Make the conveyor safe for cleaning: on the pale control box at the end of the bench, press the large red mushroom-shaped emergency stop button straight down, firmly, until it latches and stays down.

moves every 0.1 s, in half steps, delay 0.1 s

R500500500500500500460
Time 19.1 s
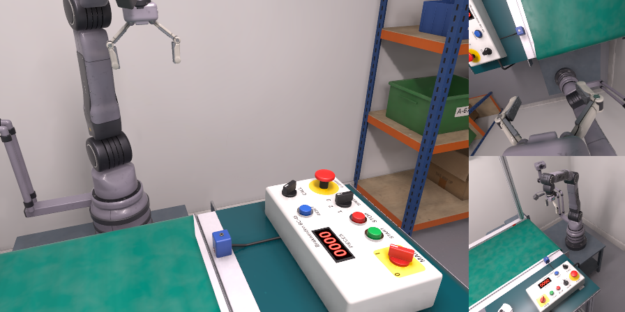C528 R464543412500600501405501470092

R513504501500500500460
R533508500499500497460
R559516500498500496460
R583522501498500496460
R596528502498500496460
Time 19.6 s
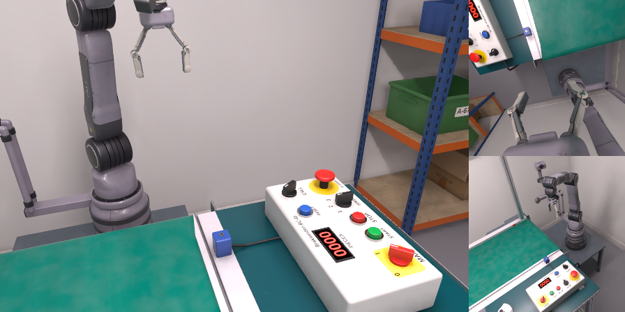C528 R476546412502600500405502470061

R600532503497500493460
R600534503497500493460
R602536504497500493460
R600538503497500493467
R598540503497500493500
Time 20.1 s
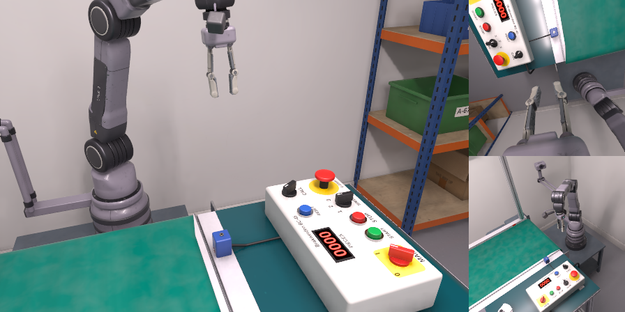C528 R503555413507600497405506470015

R598542503497500493500
R598544503497500493500
R596546502497500493500
R594548501497500493500
R589550498497500493500
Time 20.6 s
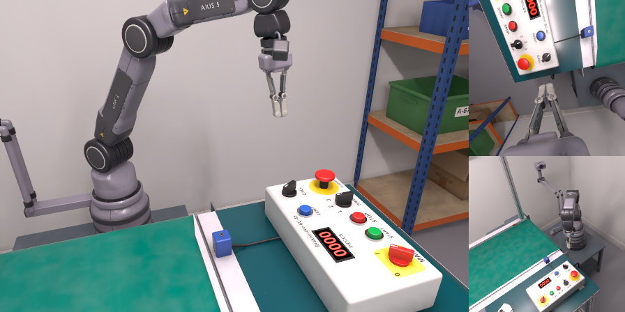C528 R526566414512599495405510470000

R581550495
R566542493498500496500
R546534492498500496500
R526522493
hold
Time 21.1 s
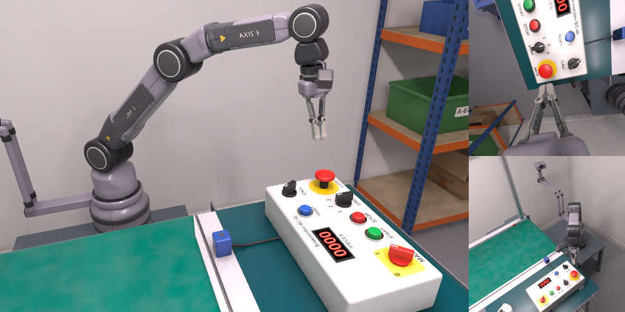C528 R543577412515599493405512470000

hold
hold
hold
R506516494
R511536490
R514552490
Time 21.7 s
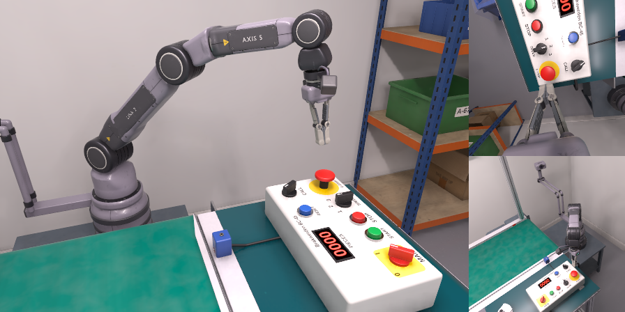C528 R545581411515599493405513470000

R510558492
R505554496
R501540498
R501528498
R500520500
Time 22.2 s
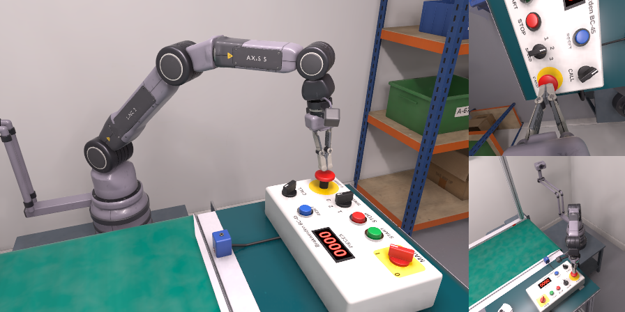C528 R546593410515599493405513470000

R500516500
R500520500500498500500
R500524500
R500518500
R500520500
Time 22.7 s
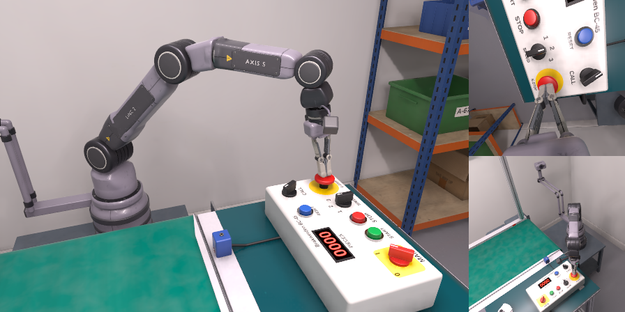C528 R546596410517598492406514469000

hold
hold
R500502500
R497478501501500503540
R491444503502500501540
R482416510500500500540
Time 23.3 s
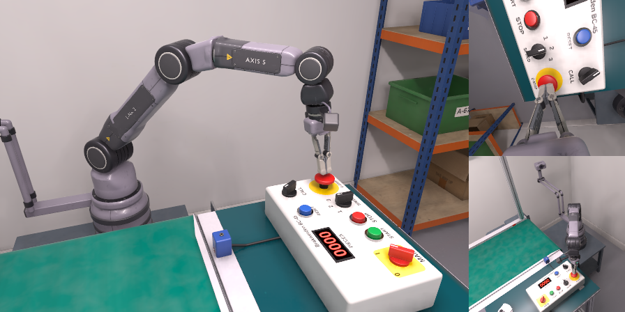C528 R545590410516598493406513469003

R469410515500500500540
R458414521500500500540
R450420522500500500540
R449430524500500500540
R456448520500500500540
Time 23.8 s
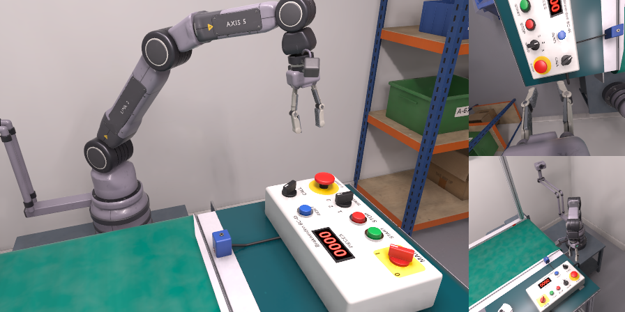C528 R536570415516598493406513469041

R470466514500500500540
R484482506500500500538
R493494503
hold
hold
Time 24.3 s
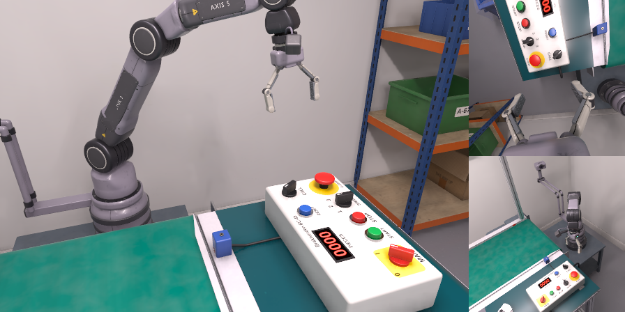C528 R530564418516598493406513469085

hold
hold
hold
hold
hold
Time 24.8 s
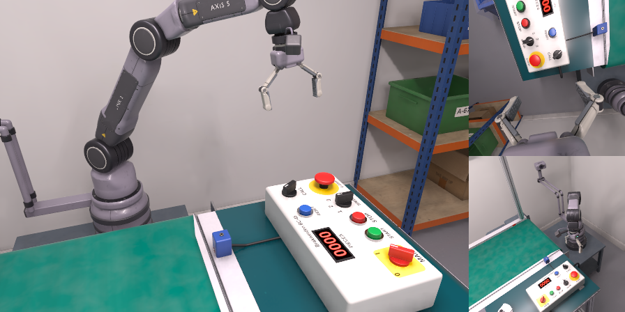C528 R530564418516598493406513469092

hold
hold
hold
hold
hold
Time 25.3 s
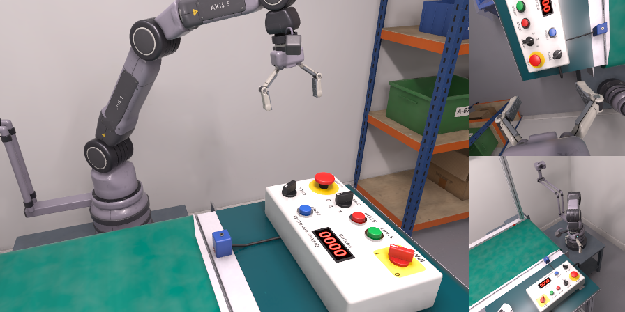C528 R530564418516598493406513469092

done
